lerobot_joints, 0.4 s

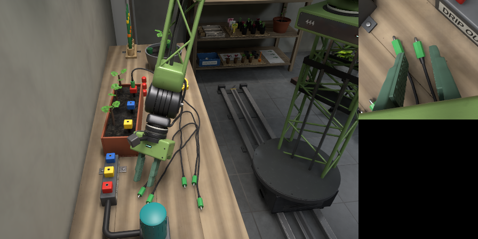R joints 3 68 96 130 22 23, 1012 22 31, 50 26 -82, 45 -89 -1, 32. Torso joints 883. Base. Camera 1237 484 646, -48 -63 -61, -80 60 0
{"j1.pos": 2.8, "j2.pos": 68.0, "j3.pos": 95.6, "j4.pos": 129.6, "j5.pos": 21.9, "j6.pos": 23.2, "grip.pos": 31, "t1.pos": 882.6, "forward.pos": 0.0, "left.pos": 0.0, "turn_left.pos": 0.0}

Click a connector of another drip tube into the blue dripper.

{"j1.pos": 3.1, "j2.pos": 69.7, "j3.pos": 93.5, "j4.pos": 124.1, "j5.pos": 22.6, "j6.pos": 24.6, "grip.pos": 25, "t1.pos": 882.7, "forward.pos": 0.0, "left.pos": 0.0, "turn_left.pos": 0.0}
